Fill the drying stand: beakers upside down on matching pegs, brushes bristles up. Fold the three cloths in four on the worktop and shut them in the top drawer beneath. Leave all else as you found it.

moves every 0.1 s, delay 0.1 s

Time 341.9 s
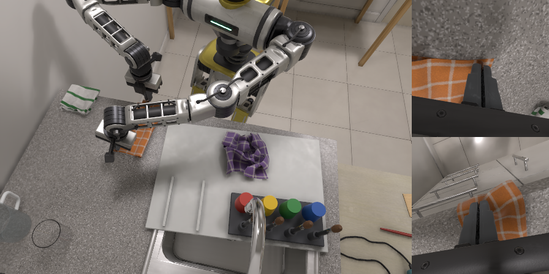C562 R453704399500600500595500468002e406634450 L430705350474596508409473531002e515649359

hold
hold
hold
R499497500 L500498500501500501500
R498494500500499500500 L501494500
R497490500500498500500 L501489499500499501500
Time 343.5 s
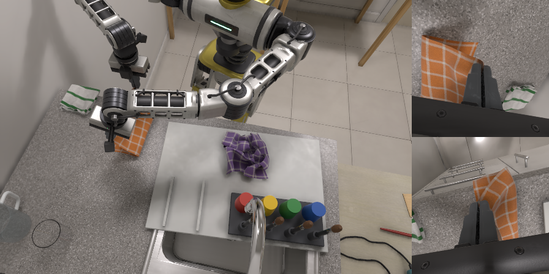C562 R445682399500600500598500478002e406625459 L431681348465593508409464521002e522637352

R493473499 L496472498501500504500
R494473499 L496472498501500504500
R494472498 L496472498502500505500
R494472498 L496471498502500505500
R494472499 L496472498501500505500
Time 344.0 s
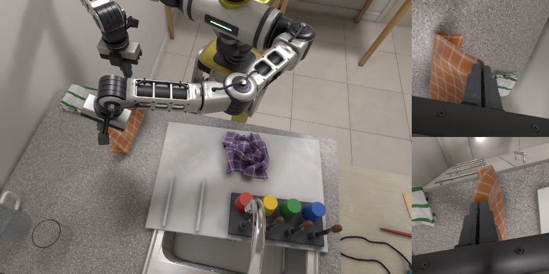C562 R442666398500600500597500478002e407620460 L429665347457590510412456520002e522631352

R494472499e504487500 L496472499501500505500
R494473499 L496472498501500504500
R495476499 L496474498501500504500
R495480499 L496479499501500504500
R496488499 L497486499
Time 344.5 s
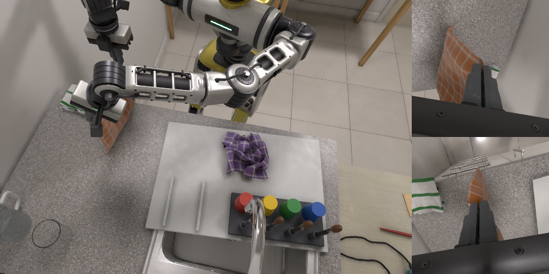C562 R439652397500600500598500478002e408615460 L427651346450586511416449519002e522625354

R498495499 L498493499
R499502499 L499501500
R500508500 L500506500500499499500
R501511500 L502509499500499498500
R503511499 L503509499499500498500e500500498
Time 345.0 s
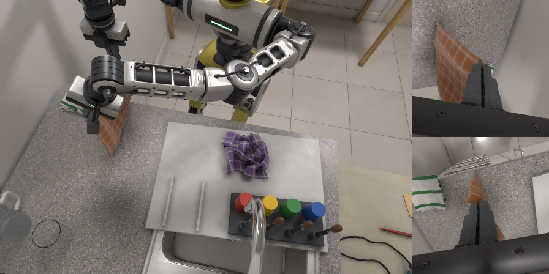C562 R438652397500600500598500478002e408616460 L427649346450586511416449518002e521625355

R506512498 L506510498499500497500e504500496
R509513498 L509511497499500497500
R512513497 L512514497499500496500
R513514496 L513515496499500496500
R513514496 L513514496499500496500
